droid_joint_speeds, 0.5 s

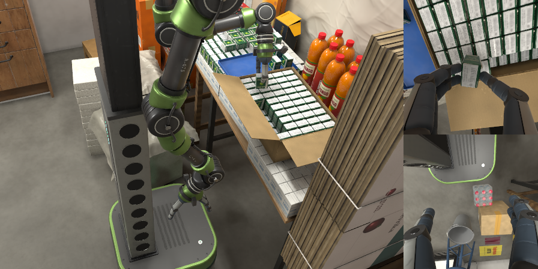R joints 1 -24 59 -1 -75 -1, 56 -221 700, 0 0 -100, 100 0 0, 126, tips 0 -75 146, 12 74 147, -12 74 147. L joints -13 -2 108 39 -101 93, 436 73 1038, 10 2 -100, -30 -95 -4, 29, tips 0 24 144, 12 -23 146, -12 -23 146. Torso joints 842. Base. Camera -231 -987 1976, 26 64 -72, 94 -33 5

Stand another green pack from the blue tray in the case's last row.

[-0.01, 0.00, 0.00, 0.00, 0.00, 0.00, 0.00, 0.000, 0.000, 0.000, 0.000, 0.000, 0.000, 0.000, 0.000, 0.000, -0.24, -0.02, -0.02, -0.01, 0.42, 0.60, 0.88, 0.000, 0.000, 0.000, 0.000, 0.000, 0.000, 0.000, 0.000, 0.000, 0.000, 0.000, 0.000, 0.000]
